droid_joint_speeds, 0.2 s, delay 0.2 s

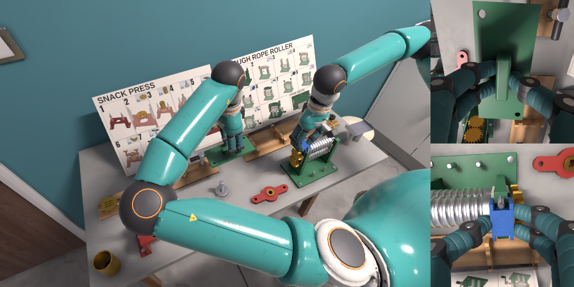R joints 139 45 -84 111 114 -81 3, 389 15 154, 0 1 -100, 0 100 1, 18, tips 0 -18 145, 12 17 146, -12 17 146. L joints 124 87 -69 114 -67 99 58, 446 250 205, 2 -2 -100, 100 0 2, 8, tips 0 13 145, 12 -12 146, -12 -12 146. Torso joints 371. Base. Camera 54 446 726, 61 -24 -75, -41 -91 -5

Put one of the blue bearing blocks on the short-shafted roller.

[0.00, 0.00, 0.00, 0.00, 0.00, 0.00, 0.00, 0.84, 0.000, -0.074, 0.024, 0.000, 0.051, 0.016, 0.000, 0.056, 0.018, 0.00, 0.00, 0.00, 0.00, 0.00, 0.00, 0.00, 1.00, 0.000, -0.006, -0.001, 0.000, -0.008, 0.005, 0.000, -0.009, 0.005, 0.000, 0.000, 0.000, 0.00]
